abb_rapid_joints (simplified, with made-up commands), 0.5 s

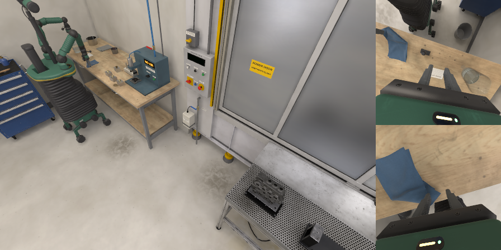R joints 8 43 44 118 -49 39 79, 399 -15 149, 0 0 -100, -17 -99 0, 46. L joints 73 41 79 92 -41 81 -169, 466 357 374, 0 0 -100, -1 100 0, 34. Torso joints 728. Base. Camera -597 -2627 1442, 53 44 -72, 63 -77 -1
T_ROB_R: MoveAbsJ [8.3,43.4,44.3,117.6,-49.3,39.3,78.7], v10, fine, tool0;
T_ROB_R: g_MoveTo 46.1;
T_ROB_L: MoveAbsJ [73.1,41.1,79.3,92.2,-40.9,81.4,-169.3], v10, fine, tool0;
T_ROB_L: g_MoveTo 33.8;
Set_torso [727.8];
Set_base [0.0,0.0,0.0];

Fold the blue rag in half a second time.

T_ROB_R: MoveAbsJ [11.4,45.6,46.7,114.6,-50.0,41.8,67.0], v30, fine, tool0;
T_ROB_R: g_MoveTo 40.1;
T_ROB_L: MoveAbsJ [67.0,40.5,75.6,92.2,-39.4,79.5,-157.8], v50, fine, tool0;
T_ROB_L: g_MoveTo 39.8;
Set_base [-0.1,0.0,0.0];
